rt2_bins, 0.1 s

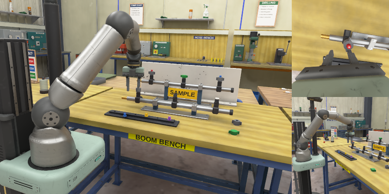R 107 529 113, 0 0 -100, 97 24 0, 45. Base. Camera 559 -529 372, -32 91 -25, 94 34 4

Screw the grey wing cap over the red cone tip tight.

0 126 128 128 128 128 128 151 128 128 128
